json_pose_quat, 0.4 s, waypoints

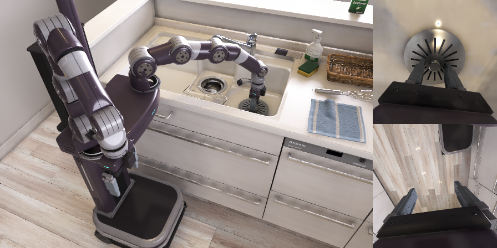R 266 -315 1051, 0 0 -100, 0 100 0, 94. L 485 534 695, 0 1 -100, 3 100 1, 48. Base. Camera 657 -720 1781, -29 65 -71, 92 38 -4
{"right": {"position": [0.266, -0.315, 1.051], "rotation": [0.001, 0.000, -1.000, 0.000], "gripper": 0.094}, "left": {"position": [0.485, 0.534, 0.695], "rotation": [0.001, 0.017, 1.000, 0.003], "gripper": 0.048}, "base": [0.000, 0.000, 0.000]}

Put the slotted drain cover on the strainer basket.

{"left": {"position": [0.485, 0.534, 0.688], "rotation": [0.003, 0.017, 1.000, 0.005]}}
